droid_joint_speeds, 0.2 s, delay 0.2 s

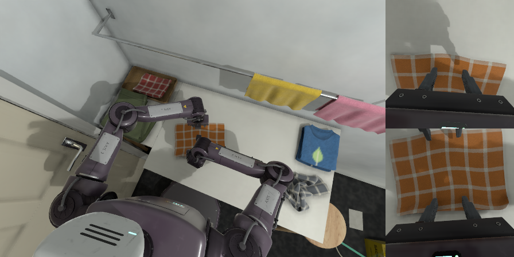R joints 56 29 -88 111 -75 -52 151, 386 -37 44, 34 7 -94, 20 -98 0, 53. L joints 85 1 -115 63 -64 2 -13, 536 -4 43, 7 1 -100, 21 -98 0, 55. Torso joints 780. Base. Camera 215 -129 988, 29 16 -94, 23 -97 -9

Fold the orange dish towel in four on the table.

[-0.08, 0.00, -0.09, -0.09, 0.22, -0.12, -0.14, 0.52, -0.10, -0.04, -0.04, -0.09, 0.07, -0.03, -0.03, 0.50, 0.000, 0.000, 0.000, 0.00]
